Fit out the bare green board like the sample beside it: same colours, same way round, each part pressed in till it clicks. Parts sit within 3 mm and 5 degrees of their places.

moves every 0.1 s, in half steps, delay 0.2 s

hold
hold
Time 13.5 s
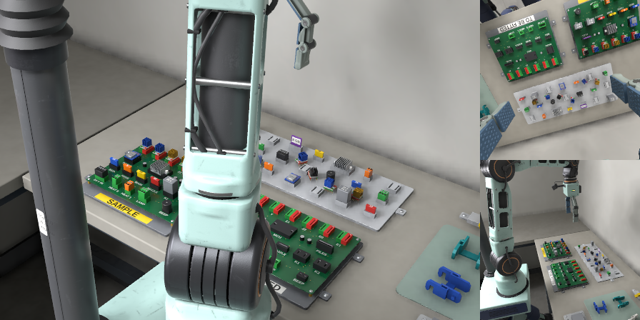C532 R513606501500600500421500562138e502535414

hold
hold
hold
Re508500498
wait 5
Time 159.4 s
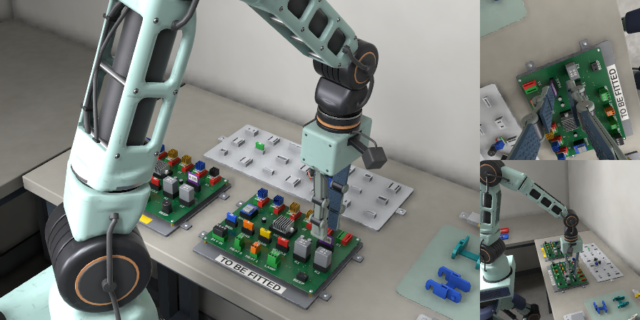C532 R541660465501600500431500428022e489539416

R513500592502570500500
R513500590502572500500
R513504590502572498500
R511506590502572498500
R511510584502568500500
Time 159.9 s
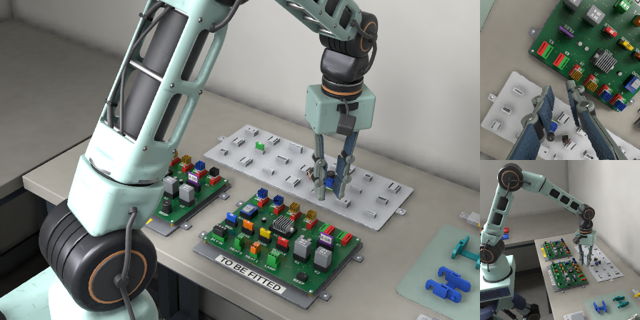C532 R545660489500600499402500481022e498546430

R511516570502562500500
R509520552502558498500
R504522530502550498500
R502518516504536500500
R502512506502518500500
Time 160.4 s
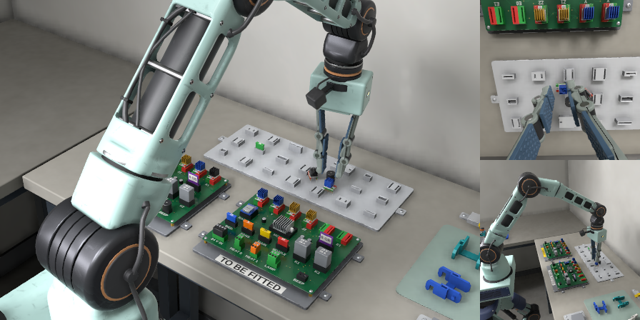C532 R548662509500600500407500537022e502555446

R500508500
R500502500
hold
hold
R500516498
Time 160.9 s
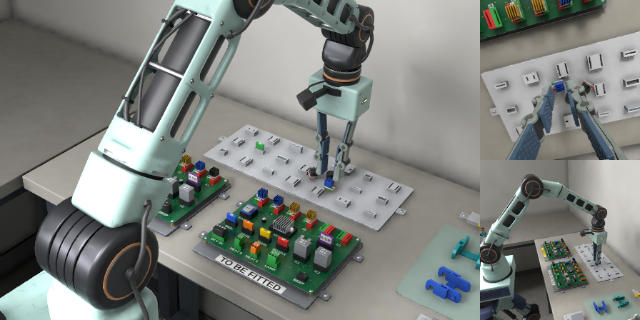C532 R548666512501600500417500556022e502557449

R500530500
R500528500
R500514500
R500506500
hold
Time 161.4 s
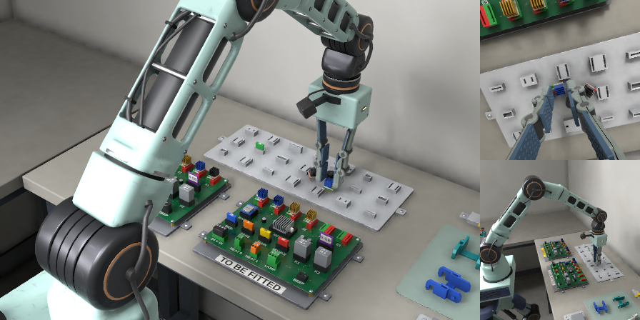C532 R548670512501600500417500556022e503558450

hold
hold
R500500500500498500485
hold
hold
hold
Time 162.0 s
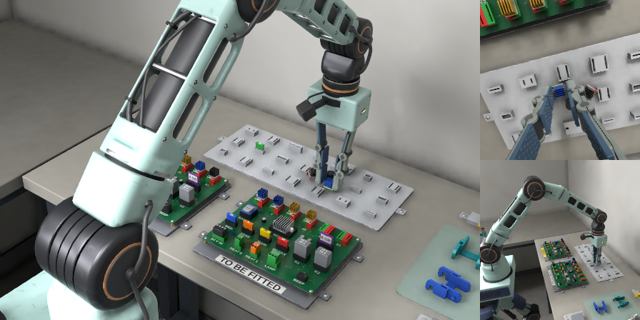C532 R548671512501600500417500556021e503558450

hold
hold
R500498500
R500486498
R500476492500504500500
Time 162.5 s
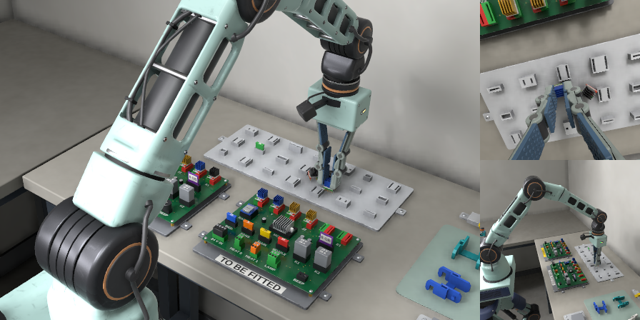C532 R548671512501600500417500555013e503559450

R498470476500522500500
R495472460500542500500
R493480450500560500500
R493490446500570500500
R493494444500578502500
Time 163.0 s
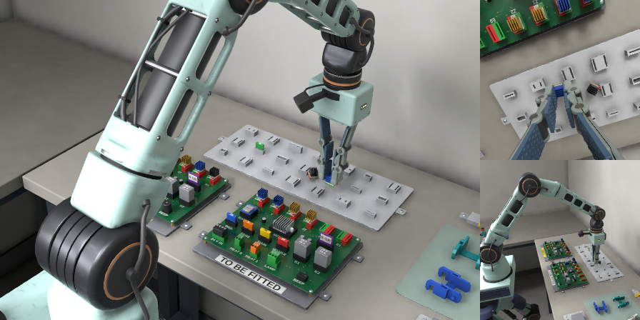C532 R548666508501600501424500565013e499554446

R493496442498582500500
R495500442498584500500
R493500444500584500500
R493500444500580500500
R493502448498574500500
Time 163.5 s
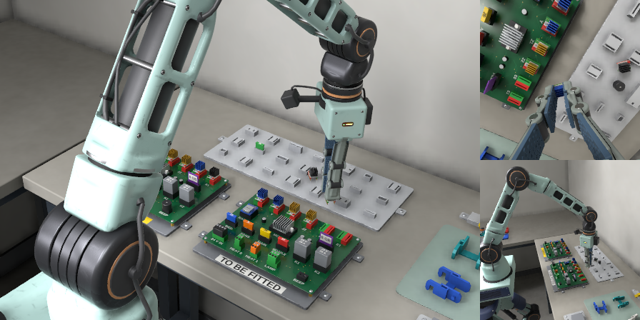C532 R546664492501600500492500600013e492547440

R495504456498564502500
R498506470498552500500
R500506484500530500500
R498504494
R500502498
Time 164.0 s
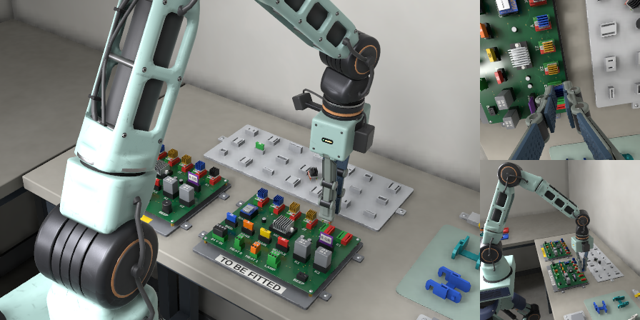C532 R544665479501600500554500584013e487544436

hold
hold
hold
R500504500
R500508498500500498500
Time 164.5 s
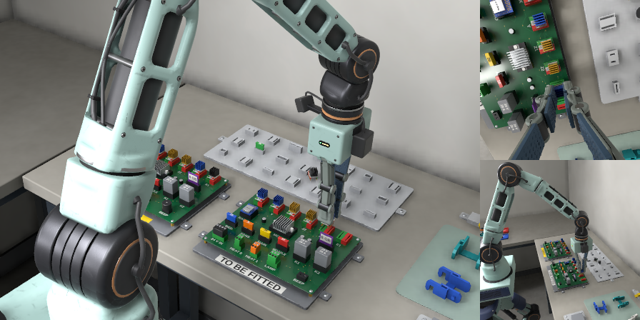C532 R544665478500600500557500582013e487544436

R500510498
R500510500
R500514500
R500518500
R500522500
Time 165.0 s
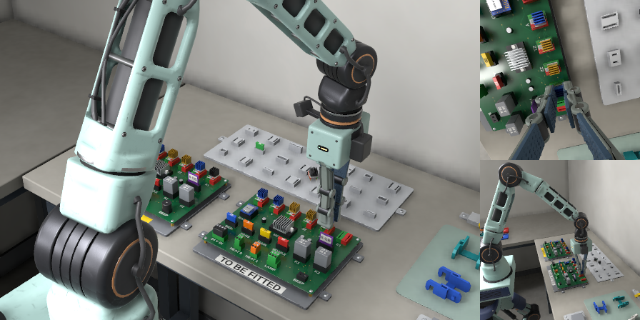C532 R544667478501600500557499582013e488544436

R500526500
R500514500
R500500500
R500496500
hold
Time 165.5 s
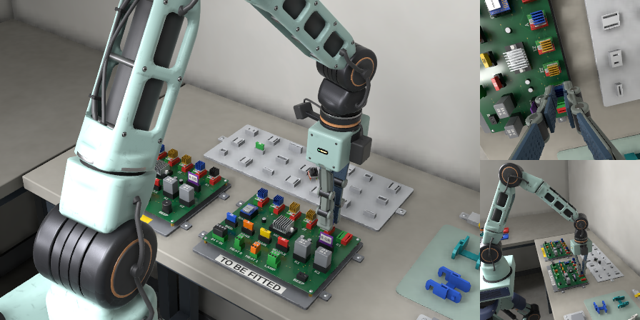C532 R544668478501600500557499582013e488545437

hold
R500500500
hold
hold
hold
R500500500500500500512
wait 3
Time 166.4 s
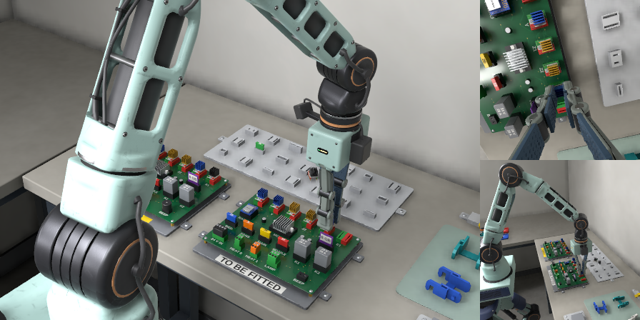C532 R544668478501600500558499582013e488545437

R500492502
R502474508
R504464524
R507474552
R509488580
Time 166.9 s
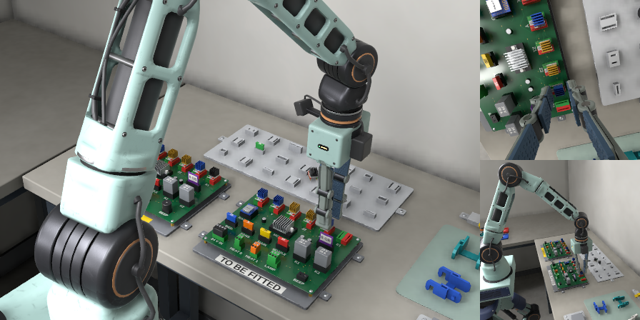C532 R544666479501600500558499582025e487544436

R511498596
R513500602
R511504596
R511506590
R509510574
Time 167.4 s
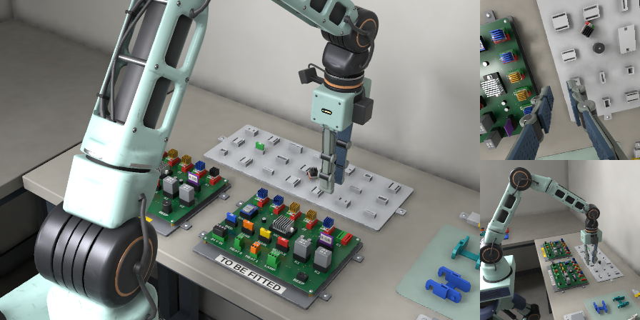C532 R547662500501600499558500582025e490551447

R507514556
R504516534
R502514518502500500500
R500510508
R500508502
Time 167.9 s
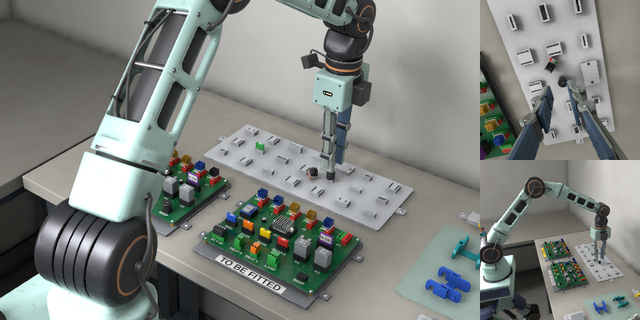C532 R550665518501600499558500582025e494561459

R500504500
hold
hold
R500514500
R502526500
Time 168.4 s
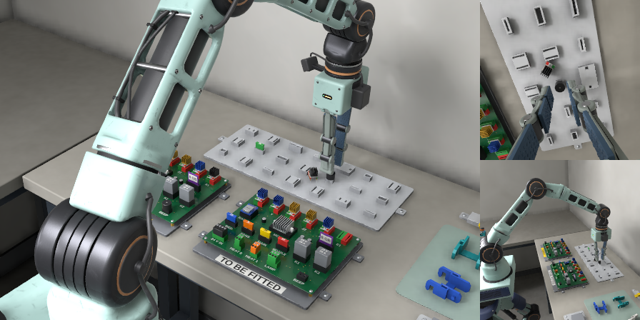C532 R550667519501600500558499582025e495562459

R502526500
R500514500
hold
R500502500
hold
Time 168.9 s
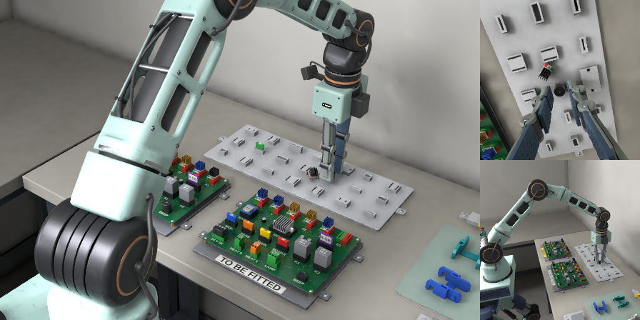C532 R550671519501600500558499582025e496563461

hold
R500500500500500500484
hold
hold
hold
hold
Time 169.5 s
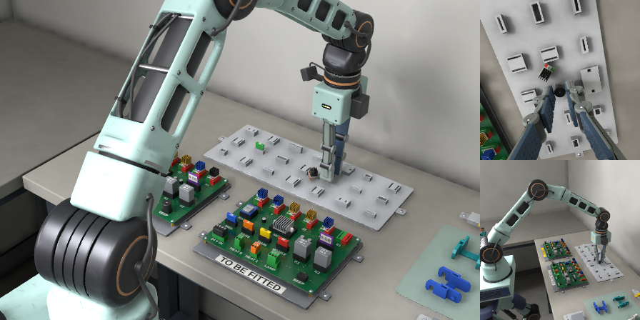C532 R550671519501600500558499582017e496563461

hold
hold
hold
R500494500
R500482500
R500464500
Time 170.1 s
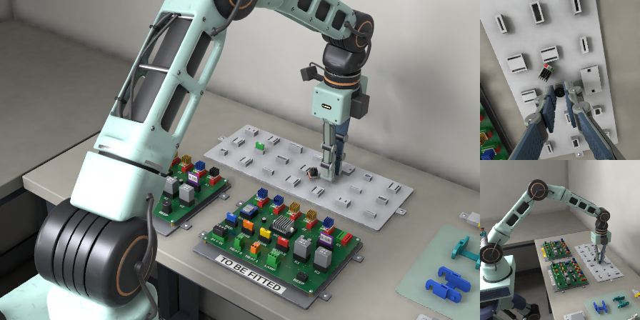C532 R550671519501600500558499582015e496563461

R500446498
R496442482
R487450450
R481462426
R479476414
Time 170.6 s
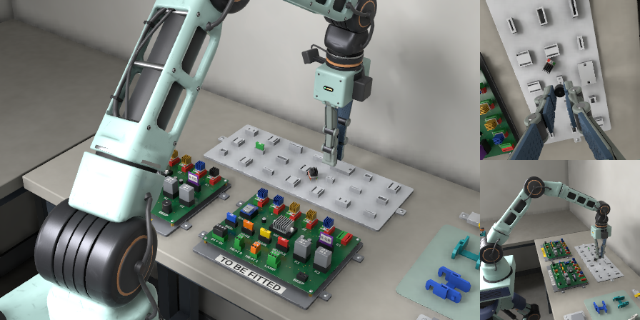C532 R549661517501600500558499582015e493559457

R479490412
R477498408
R477500410498500502500
R477500408
R477498408
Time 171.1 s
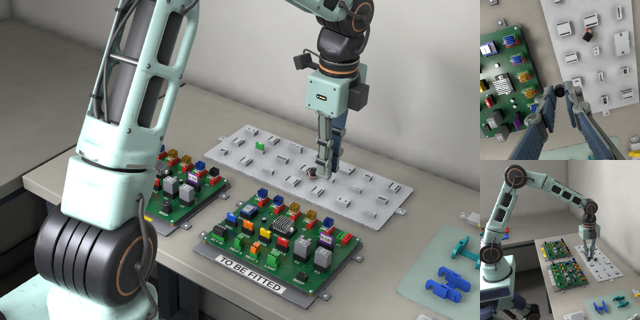C532 R544655495501600501558499582015e486546440

R477498410
R479500412
R479502410
R477504410
R477510412
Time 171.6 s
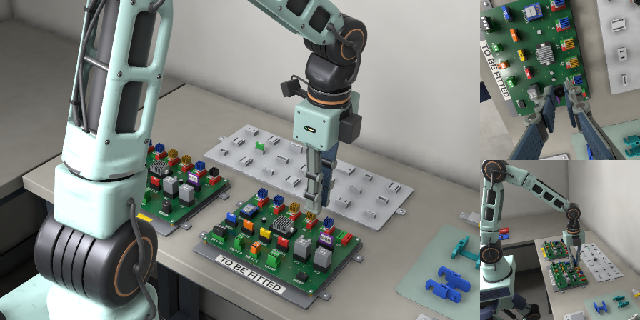C532 R537655470501600501557499582015e479538423

R481522426
R489534450
R494538476
R498534492498500500500
R500522498
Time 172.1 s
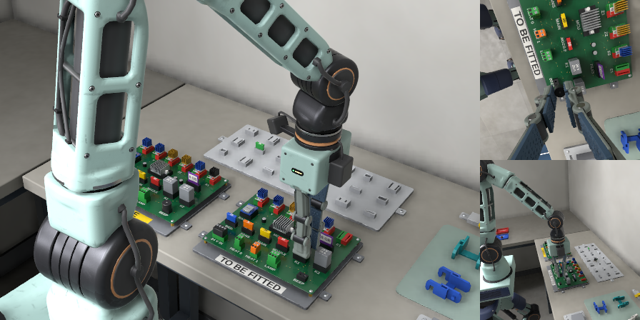C532 R532660450500600501558499582015e474535412

R500514500
R500506502
hold
hold
R500500500
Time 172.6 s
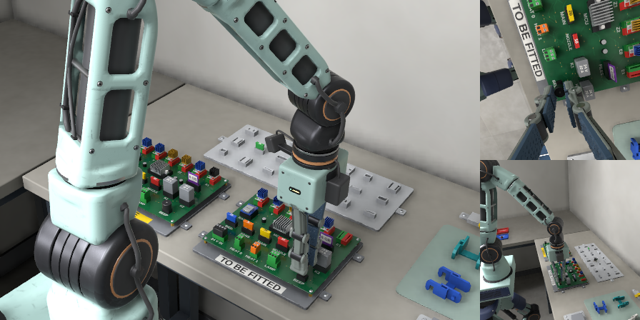C532 R531666449500600500558500582015e477536415

hold
R500502500
R500508498
R500512498
R500512500
R500512500
R500516500
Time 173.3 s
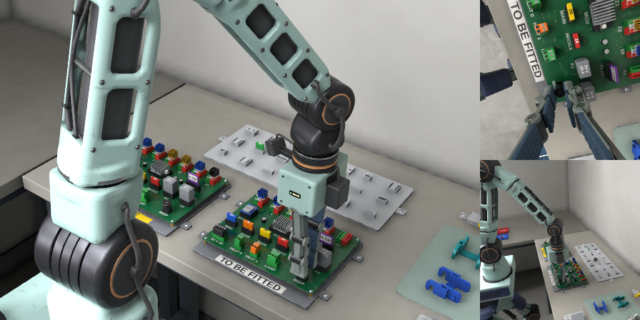C532 R531668448500600500558500582015e477536416

R500520500500500498500
R500524500
R500520500
R500506500
R500498500
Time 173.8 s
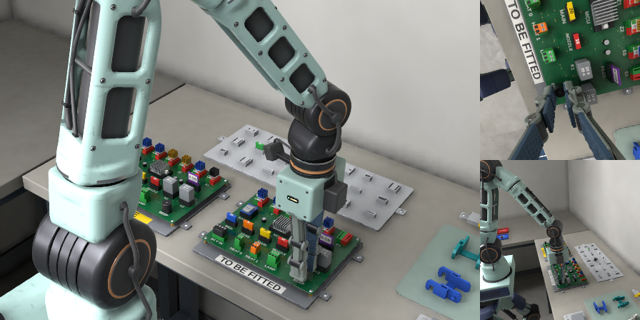C532 R531669449501600500558499582015e478537418

R500496500
hold
hold
R500500500
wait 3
R500500500500500500510
R500500500500500500508
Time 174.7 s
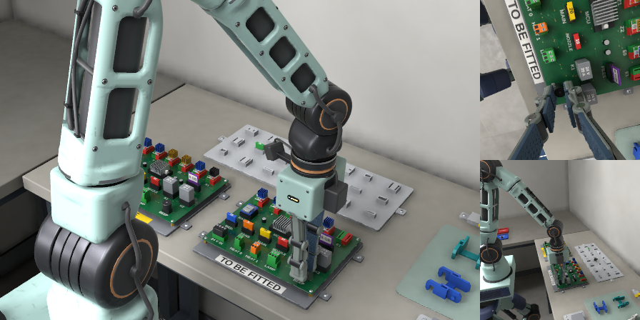C532 R531669449501600500558499582015e478537417

hold
hold
R500492500
R500470502
R502456514500496500500
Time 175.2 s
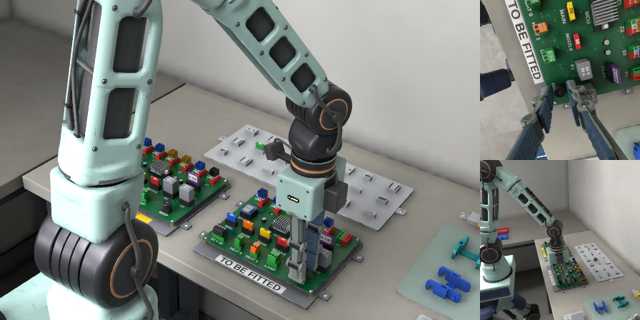C532 R531669449501600500558499582024e478537417

R507460544500490500500
R511476574500484500500
R511488592500480502500
R513496602500476500500
R513500604500472500500
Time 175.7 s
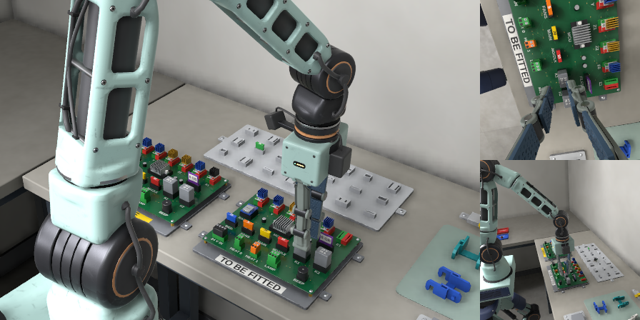C532 R533661457501600500552499586024e476536417

R513502606500470500500
R515500604502470500500
R513500604502470500500
R513500606502468500500
R513504604502468500500
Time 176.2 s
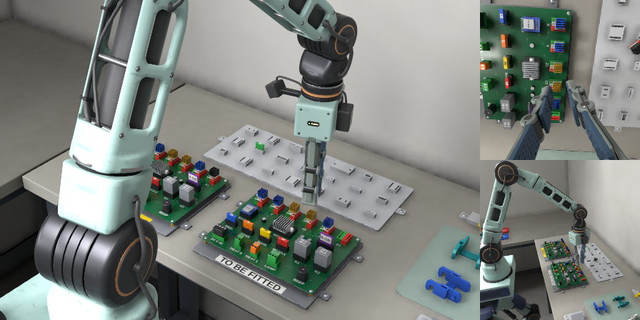C532 R537660488501600499525500597024e484542434

R513506596502470500500
R511510586502472500500
R511516570502474500500
R509518552502476500500
R504520532502480498500
